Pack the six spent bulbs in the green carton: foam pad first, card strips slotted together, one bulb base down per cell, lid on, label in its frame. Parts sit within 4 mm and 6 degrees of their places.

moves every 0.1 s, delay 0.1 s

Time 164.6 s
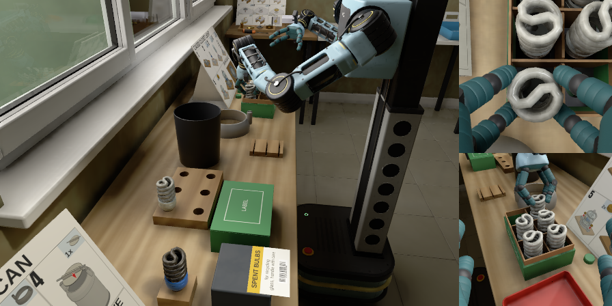C530 R561593651447530421417500556112t519434631i519566631m481566631r481434631e647599647 L521625593513587547598497478028t519522630i519477631m481477631r481522630e541593498

L505505501
L503505500499500503500
L502504499
L501502499
hold
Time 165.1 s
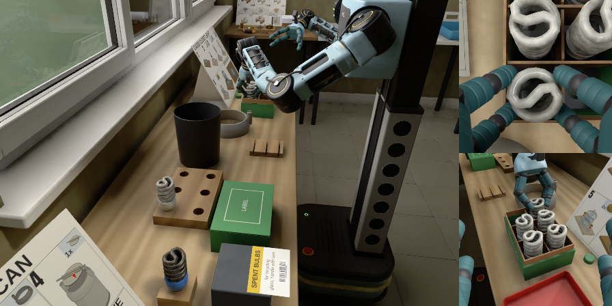C530 R561593651447530421417500556112t519434631i519566631m481566631r481434631e647599647 L522627594510589545598500478028t519522630i519477631m481478631r481522630e542594498

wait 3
L500500499
hold
hold
L501500500t499491498i501513496m501514496r501488497
Lt500498499i500504499m500504499r500496499
Lt500501500i500499500m500499500r500501500
Lt500503500i500497500m500497500r500503500
Lt500503500i500497500m500497500r500503500
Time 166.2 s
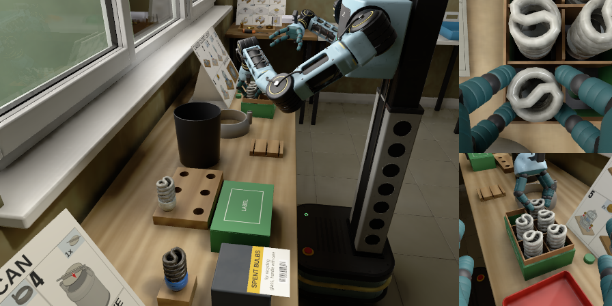C530 R561593651447530421417500556112t519434631i519566631m481566631r481434631e647599647 L522627594510589545598500478032t519524631i519476631m481476631r481524631e542594498

Lt500502500
hold
Lt500501500r500501500
Lm500499500r500501500
Lt500501500r500501500
Li500499500
Lr500501500
hold
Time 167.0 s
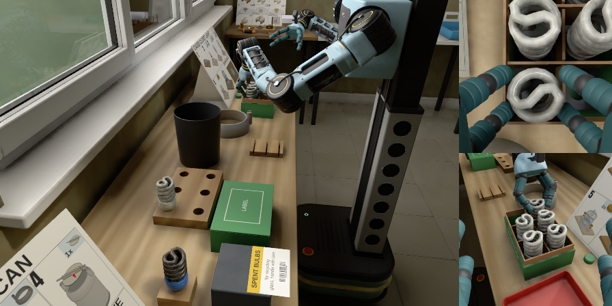C530 R561593651447530421417500556112t519434631i519566631m481566631r481434631e647599647 L522627594510589545598500478037t519527631i519473631m481473631r481527631e542594498

hold
L500487499
L500474497
L498458490502498500500
L495451480505497499500
L490454464509495499500e496495464
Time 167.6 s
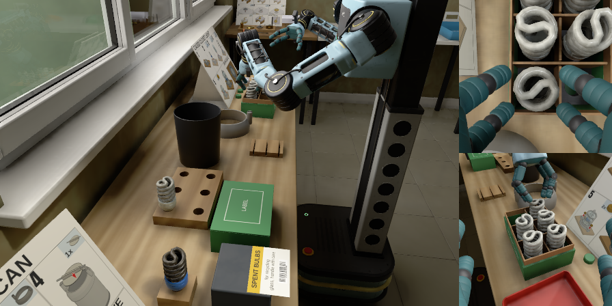C530 R561593651447530421417500556112t519434631i519566631m481566631r481434631e647599647 L522618593509588546598500480038t519527631i519472631m481473631r481527631e540592498

L486463450512493499500e504501448
L485473440512491499500
L486480435510489500500
L488486432507487500500
L489489431505487501500
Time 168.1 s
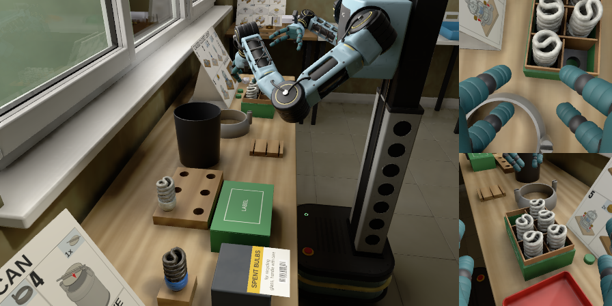C530 R561593650447530421417500556112t519434631i519566631m481566631r481434631e647599647 L516605572503580560600502492038t519527631i519472631m481473631r481527631e543592478

L489491431504487501500
L490493430504487501500
L490494430504487501500
L490494430504487501500
L489493430503487501500
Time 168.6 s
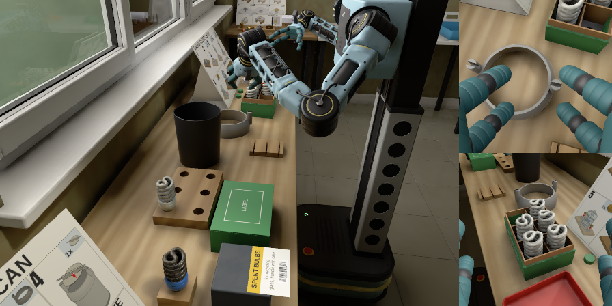C530 R561593650447530421417500556112t519434631i519566631m481566631r481434631e646599647 L511601541488575565599504513038t519527631i519472631m481473631r481527631e560588448

L489493431503487501500
L488493431503486501500
L487493432503486501500
L485492434502484501500e542472475
L483491435501482501500
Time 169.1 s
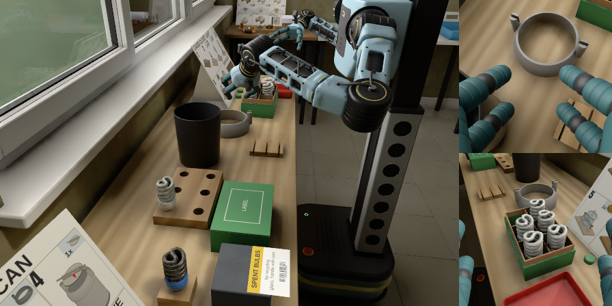C530 R561593650447530421417500556112t519434631i519566631m481566631r481434631e646599647 L505598512474571565594504533038t519527631i519472631m481473631r481527631e579573431

L480492435500479500500
L477492434500477500500
L476492434500476499500
L475492434500476499500
L475493435500475499500
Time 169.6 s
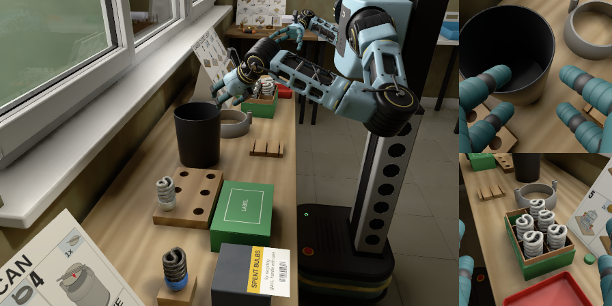C530 R561593650447530421417500556112t519434631i519566631m481566631r481434631e646599647 L495594486456570555580503560038t519527631i519472631m481473631r481527631e589578431

L474494436500475500500e505499499
L474498437499475500500
L473504438499475499500
L472511440499476498500
L471519442499476497500
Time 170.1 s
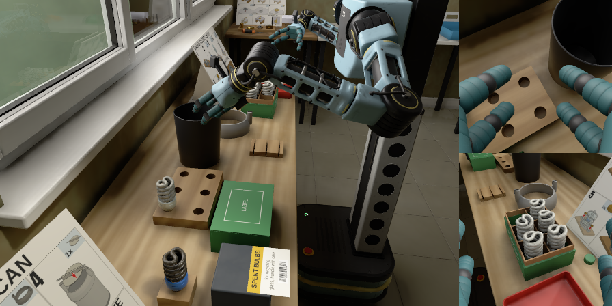C530 R561593650447530421417500556112t519434631i519566631m481566631r481434631e646599647 L485594462442571540558502582038t519527631i519472631m481473631r481527631e590578431

L470527444499477496500
L470532447499477496500
L470535449499478496500
L472535452499478496500e479479498
L477530457498481497500
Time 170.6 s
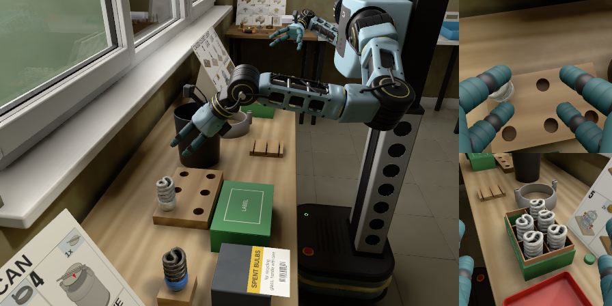C530 R561593650447531421417500556112t519434631i519566631m481566631r481434631e646599647 L472605440437575521530499595038t519527631i519472631m481473631r481527631e584573430

L483523466498485498500
L490514478
hold
L499502496499498500500
hold
